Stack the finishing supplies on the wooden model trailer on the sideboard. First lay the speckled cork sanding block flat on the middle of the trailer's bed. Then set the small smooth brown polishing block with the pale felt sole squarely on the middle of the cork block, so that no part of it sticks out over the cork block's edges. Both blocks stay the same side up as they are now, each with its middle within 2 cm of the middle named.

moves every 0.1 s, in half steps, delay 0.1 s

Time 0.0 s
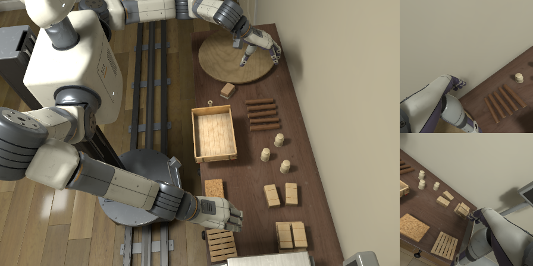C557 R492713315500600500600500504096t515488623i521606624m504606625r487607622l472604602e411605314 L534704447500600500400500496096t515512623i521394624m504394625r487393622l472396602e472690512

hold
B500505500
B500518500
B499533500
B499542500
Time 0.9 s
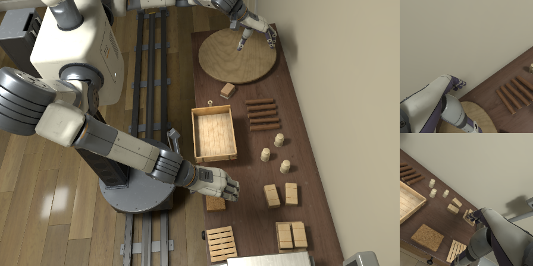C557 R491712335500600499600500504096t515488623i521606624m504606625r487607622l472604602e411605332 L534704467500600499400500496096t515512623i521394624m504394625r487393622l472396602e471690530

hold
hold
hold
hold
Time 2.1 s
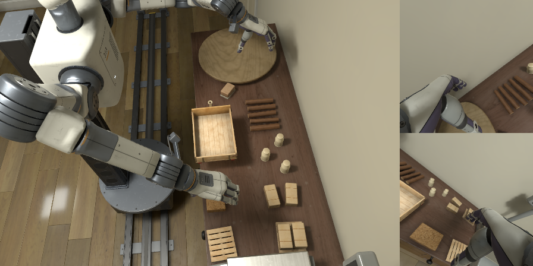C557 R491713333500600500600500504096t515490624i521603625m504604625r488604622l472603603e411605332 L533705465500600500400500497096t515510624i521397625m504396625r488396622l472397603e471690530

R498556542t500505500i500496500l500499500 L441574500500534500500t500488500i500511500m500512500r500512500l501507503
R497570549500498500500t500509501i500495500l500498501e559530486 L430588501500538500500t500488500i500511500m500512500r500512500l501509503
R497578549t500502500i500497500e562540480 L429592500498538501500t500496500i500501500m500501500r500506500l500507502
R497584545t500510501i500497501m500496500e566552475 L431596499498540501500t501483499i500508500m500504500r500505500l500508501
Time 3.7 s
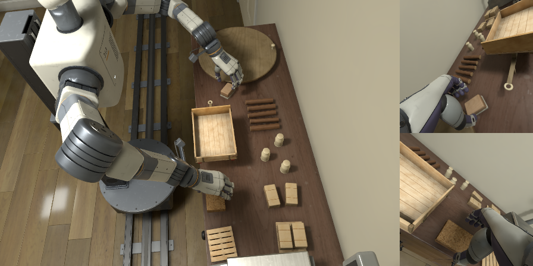C557 R489748350500600500600500505077t515501624i521593625m504593625r488593622l472594607e436627322 L507748464500600500419500558054t515488624i521419626m504419625r488418622l473416609e447711551

R500540500 L500540500
R500550500e519546485 L500548500
R500546500t500505500i500495500m500495500r500496500l501496502e518542488 L502546499t500495500i500505500m500505500r500505500l500504500
R500536500e516534491 L499538498
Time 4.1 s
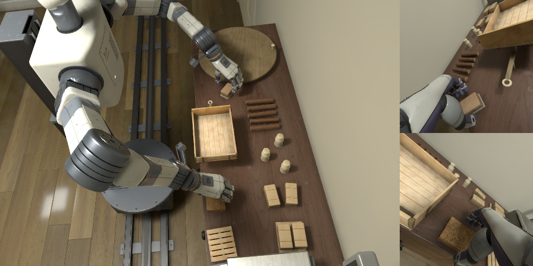C557 R489755350500600500600500505077t515501624i521593625m504593625r488593622l472594607e438633320 L507755464500600500419500558054t515488624i521419626m504419625r488418622l473416609e446713550

R500522500t500505500i500495500m500495500r500496500 L500522500t500495500i500505500m500505500r500505500l500504500
Rt500505500i500495500m500495500r500495500l500494501 Lt500496500i500505500m500505500r500505500l500504500
Rt500505500i500495500m500495500l500494500 Lt500496500i500506500m500505500r500505500l500504500
Rt500504500i500495500m500495500r500495500l500495500 Lt500496500i500506500m500505500r500505500l500504500
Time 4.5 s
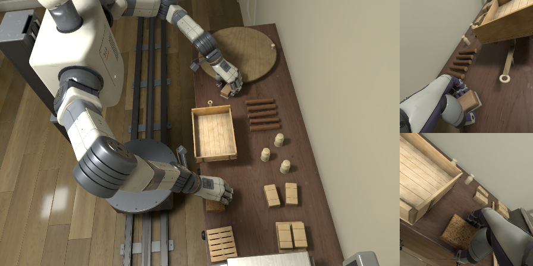C557 R489759350500600500600500505063t515507624i521586625m504586625r488587622l473587609e440638319 L507759464500600500419500558041t515482624i521426626m504426625r488425622l473422609e444715550

Rt500504500i500495500m500495500r500495500l500496500 Lt500496500i500506500m500505500r500505500l500504500
Rt500501500i500499500m500499500r500493500l500496500 Lt500496500i500506500m500505500r500505500l500505500
Rt500506500i500498500 L500500500t500499500i500502500m500501500r500507500l500507500
Rt500511500i500497500m500499500r500499500 Lt501494499i500503499l500507500
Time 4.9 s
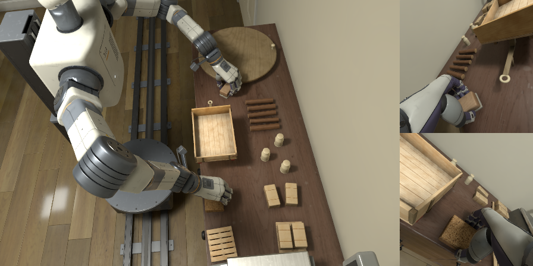C557 R489759350500600500600500505060t515508624i521583625m504583626r488581622l473581609e440638318 L507759464500600500419500558035t515480625i521431626m504431626r488431622l473428609e444715550

Rt500512499i500496500m500498499 Lt501489498i500504498m500501499r500501499
Rt500512499i500495500m500497499 Lt500487498i500505499m500502499r500502499
Rl499499500 Li500506499m500503499l500502500
R500496500i500494500 Li500507499r500501500
R500480500t499510500l500499500 L499492494
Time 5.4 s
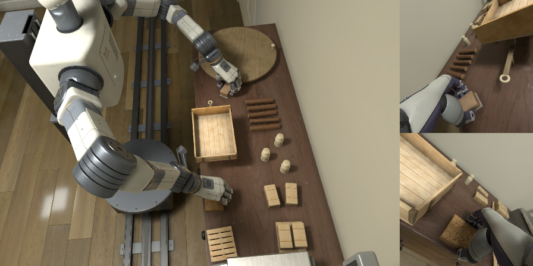C557 R489759350500600500600500505058t516510624i521583625m504583625r487583622l473580609e440638318 L507759464500600500419500558033t516479625i521431626m504431625r487432622l472434609e444715550

R500458500 L497484490t499489498
R501428502500498500500 L497478490
R501406502e466408539 L497476495
R501390506 L499468498
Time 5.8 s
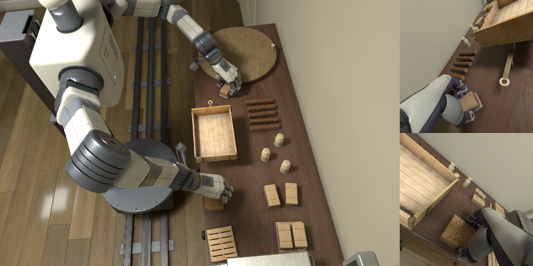C557 R489752350500600500600500505058t516510625i521583626m504583625r487583622l473580609e437632320 L506757463500600500418500558033t515479625i521431626m504431625r487431622l472435609e445715549

R500386513 L501458502e514480504
R500396538e456410558 L501448502500492500500e515476503
R502412563e471430556 L500442500500484500500
R503440589e497456549 L499438498500474500500
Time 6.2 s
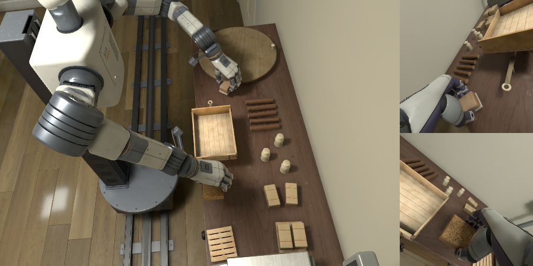C557 R490732352500600500600500506058t515510625i521583626m504583625r487583622l473580609e429613330 L506750463500600500418500557033t515479625i521431626m504431625r487431622l472435609e448712550

R506468604500498500500e522478540 L501436497500466500500
R506488615t498511499m500497500e542500527 L501434497501462502500
R506498617e554516516 L500434496501460502500
R504500616501498502500e562528510 L499436494500462500500
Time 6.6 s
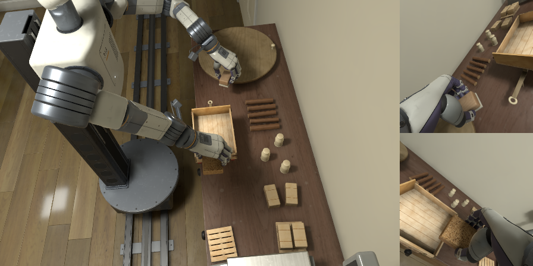C557 R490723371500600499600500506058t515510625i521583626m504583625r487583622l473580609e431607339 L506738462500600500408500539033t515479625i521431626m504431625r487431622l472435609e452710547

R503504614e568540509 L498440492500460500500
R505514606e577554508 L498448492500462500500
R505528593e583566507 L500458491500462500500
R504538562e572572495 L501470493501468502500
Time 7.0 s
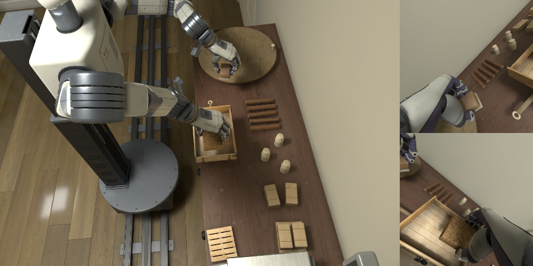C557 R491724393499600499600501507058t514510625i521582626m504583625r487583622l473580609e444613341 L506726461500600499401500514033t515479625i521431626m504431625r487431622l472435609e459707540

R501540531e550568484 L502478495501474502500
R500528509e524548482 L498488496
Re509522491 L499494498502494499500
Rt500511499l501499500 L498498501
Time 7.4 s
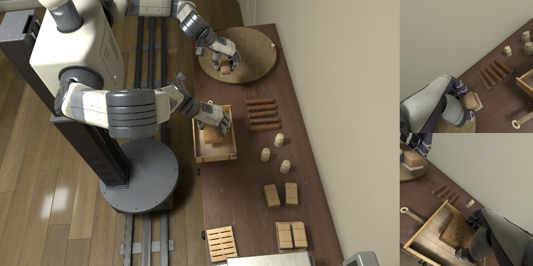C557 R491731401499600499600501507058t514510625i521582626m504583625r487583622l473580609e455625340 L506722460500600499400499497033t515479625i521431626m504431625r487431622l472435609e463706534

hold
hold
R502516499e509526488
R502532499e518550479 Lt499489498r501503499
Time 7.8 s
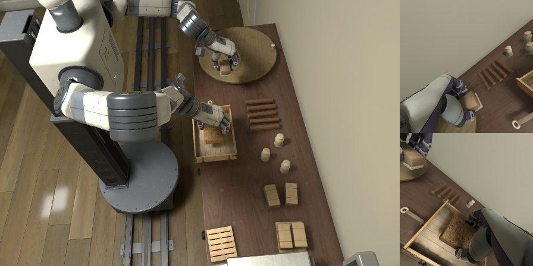C557 R491731401500600500600500507058t514510624i521582626m504583625r487583622l473580609e455626340 L506722460500600500400500496033t515479625i521431626m504431625r487431622l472435609e463705534

R502540499e520566473
R502536499e515562474
R500528500
R498520501
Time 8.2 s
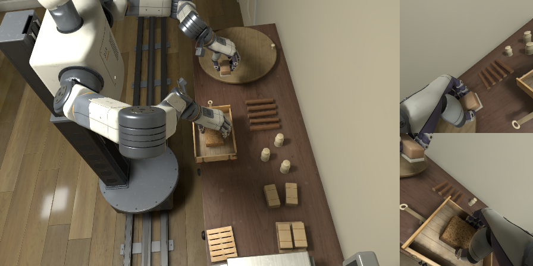C557 R492738401499600500600501507058t515510624i521582626m504583625r487583622l473580609e458636335 L506722460500600500400500496033t515479625i521431626m504431625r488432622l472435609e463705534

Rt501511499l499499500
R500504500
R500502500
hold
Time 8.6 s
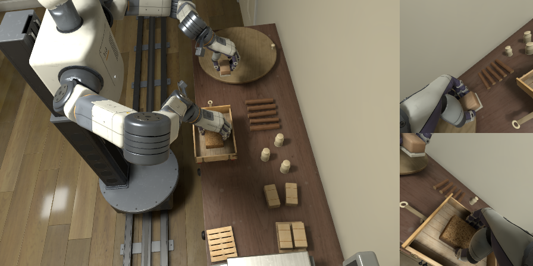C557 R491740401500600500600500507058t515510624i521583626m504583625r487583622l473579609e460639335 L506722460500600500400500496033t515479625i521431626m504431625r488432622l472435609e463705534

hold
Rt500505500i500497500m500499500r500499500
R500500500t500499500i500499500m500499500r500500501
R500498500t500498500i500502500m500502500r500502500l500502500
R500494500t500496500i500505500m500505500r500505500l500505500
R499476498t500495500i500507500m500507500r500507499l500510500
R500452496t500498500i500503500m500503500r500504500l500509500
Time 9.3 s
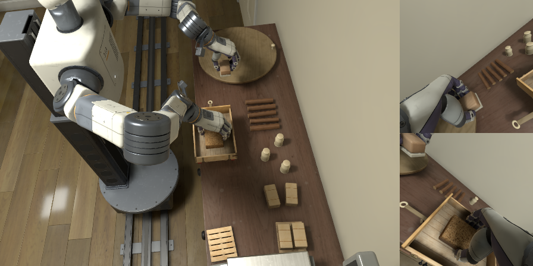C557 R492740401500600500600500507063t515507624i521585626m504585626r487585622l473581609e460639335 L506722460500600500400500496033t515479625i521431626m504431625r488432622l472435609e463705534

R503424480t500488500i500513500m500512500r500513500l500512497
R508410459t500483499i500517499m500518500r500514500l500513495 L498500496
R513422427l499513494 L494500481
R516446400r500508499l499508496 L491500457
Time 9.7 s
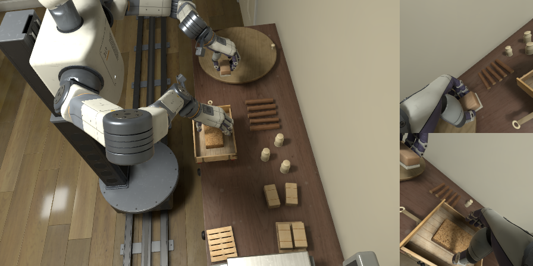C557 R492728398500600500600500507089t515495625i521600626m504598626r487598622l473597606e450630330 L506722460500600500400500496033t515479625i521431626m504431625r488432622l472435609e463705534

R519474380 L483500427
R521488375 L480502404e536490424
R523494374 L475502391e546462416
R522494377r500501500e412524459 L473502387e549436419
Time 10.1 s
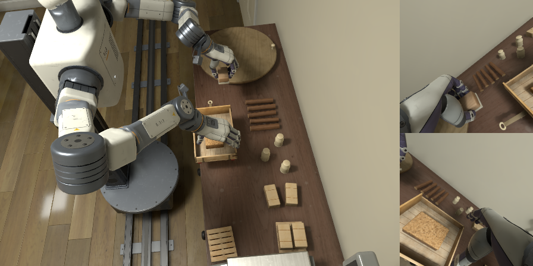C557 R496720377500600500600500507096t515488623i521605624m504607626r487606621l472604602e429631316 L503722448500600500400500496033t515479625i521431626m504431625r488432622l472435609e467706524

R520494378e425512475 L473500387e546422413
R520494378e439496488 L472502385e539418408
R519494380e455486497 L474500385e530416404
R518494386e469484501 L475502386e524414401
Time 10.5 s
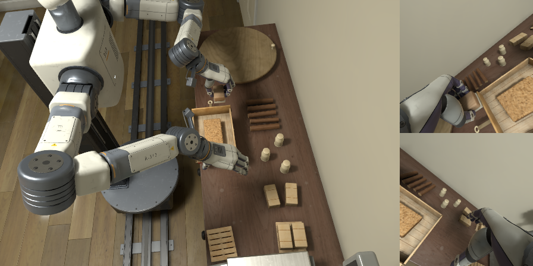C557 R500719354500600501600500507096t515488623i521605624m504607626r487607621l472604602e414635310 L498722427500600500400500496033t515479625i521431626m504431625r488432622l472435609e476692507

R516496407e480492502 L475502391e510414401
R512498434e486500499 L476506401e500434407
R507498467e492504498 L482512425e493468429
R502498487499498498500e497502499 L488520452
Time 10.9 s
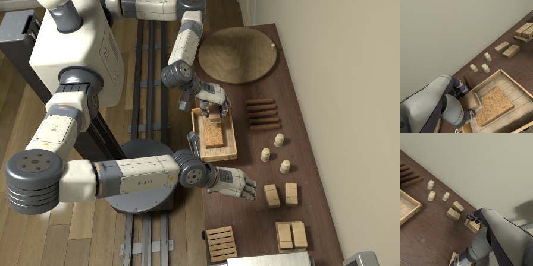C557 R503718336499600500600501507096t515488623i521605624m504607626r487607621l472604602e409633310 L493723406500600500400500496033t515479625i521431626m504431625r488432622l472435609e479677488

L495516478
hold
hold
hold
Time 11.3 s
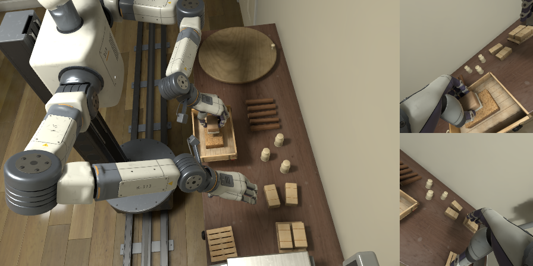C557 R503718334500600500600500508096t515488623i521605624m504607626r487607621l472604602e408633310 L492726400500600500400500496033t515479625i521431626m504431625r488432622l472435609e478677481

hold
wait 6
L498512501
L498524501
L498532501
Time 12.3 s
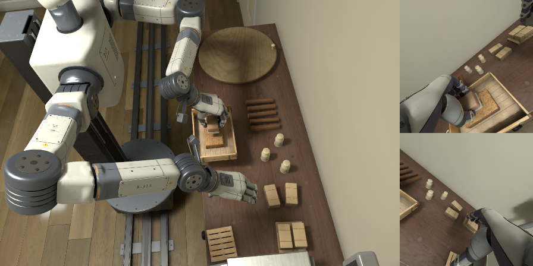C557 R503718334500600500600500508096t515488623i521605624m504607626r487607621l472604602e409633310 L492726400500600500400500496033t515479625i521431626m504431625r488432622l472435609e478677482

L500528500m500502500r500501499
L500522500
L499516498
hold
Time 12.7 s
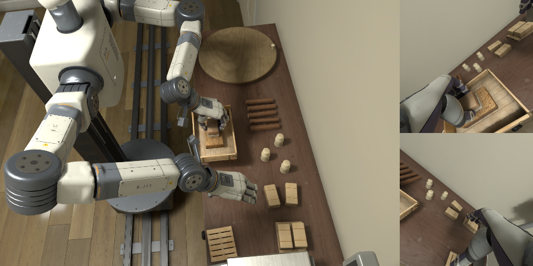C557 R503718334500600500600500508096t515488623i521605624m504607626r487607621l472604602e409633310 L492732400500600500400500496033t515479625i521431626m504430626r488431621l472435609e477680482

hold
hold
hold
hold
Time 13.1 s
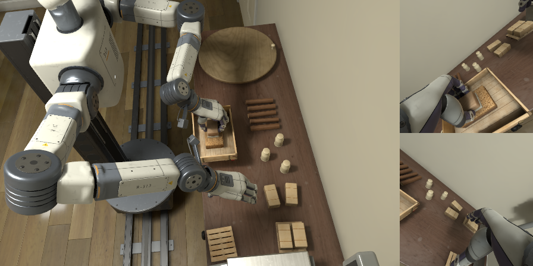C557 R503718334500600500600500508096t515488623i521605624m504607626r487607621l472604602e409633310 L491733399500600500400500496033t514479625i521431626m504430626r488431621l472435609e477681481

Lr500501500
Lt500493499i499504499m500501500
Lt500499500i500501500r500501500
L501498502t500502500i500498500m500498500r500498500l500498500
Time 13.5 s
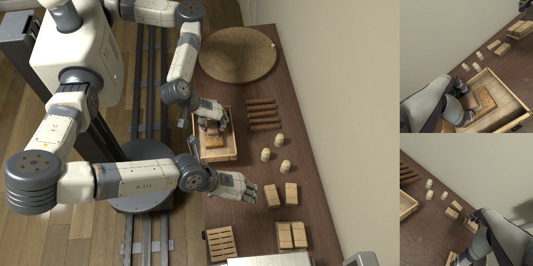C557 R503718334500600500600500508096t515488623i521605624m504607626r487607621l472604602e409633310 L491733399500600500400500496033t514479625i521431626m504430626r488430622l472435609e477681481

Lt500504500i500496500m500496500r500496500l500496500
L500488500t500501500i500499500m500498500r500498500l500498500
L500470500t500503500i500495500m500496500r500497500l500494500
L499446503t500513500i500485500m500486500r500486500l499479500
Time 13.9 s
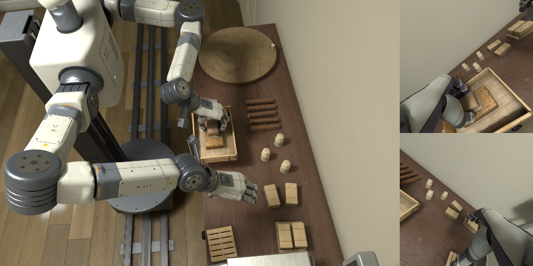C557 R503718334500600500600500508096t515488623i521605624m504607626r487607621l472604602e409633310 L492732400500600500400500496040t514482625i521428626m504427626r488428622l472432609e477680482

L499420514t500524500i500474500m500479501r500475500l499472497e508446519
Re500500500 L497410536500502500500t501526499i500474499m500472500r500474501l500477495e510418535
L498420567t501518498m500479499r500480500l502487494e510414565
L496440593i500491498r500489499l501491495e507422592
